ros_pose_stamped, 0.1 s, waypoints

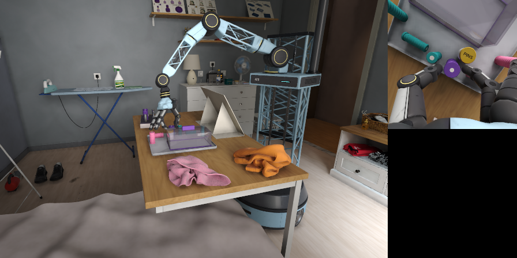R 763 -245 830, -1 26 -97, 100 5 0, 45, tips 0 -35 176, 30 125 156, 0 33 178, -30 125 157. Base. Camera 1487 837 1223, -61 -73 -30, -77 64 0
pose: {position: {x: 0.7625, y: -0.2452, z: 0.8299}, orientation: {x: -0.682, y: -0.719, z: -0.092, w: 0.094}}
gripper: {position: 0.0447}
thumb: {thumb_x: 0.0000, thumb_y: -0.0353, thumb_z: 0.1758}
index: {index_x: 0.0303, index_y: 0.1252, index_z: 0.1564}
middle: {middle_x: 0.0000, middle_y: 0.0327, middle_z: 0.1777}
ring: {ring_x: -0.0303, ring_y: 0.1245, ring_z: 0.1569}
base: {forward: 0.0000, left: 0.0000, turn_left: 0.000}

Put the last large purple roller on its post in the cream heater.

pose: {position: {x: 0.7622, y: -0.2450, z: 0.8302}, orientation: {x: -0.685, y: -0.716, z: -0.092, w: 0.098}}
gripper: {position: 0.0278}
thumb: {thumb_x: 0.0000, thumb_y: -0.0279, thumb_z: 0.1758}
index: {index_x: 0.0303, index_y: 0.1252, index_z: 0.1563}
middle: {middle_x: 0.0000, middle_y: 0.0250, middle_z: 0.1777}
ring: {ring_x: -0.0303, ring_y: 0.1243, ring_z: 0.1570}
base: {forward: 0.0001, left: 0.0000, turn_left: -0.001}
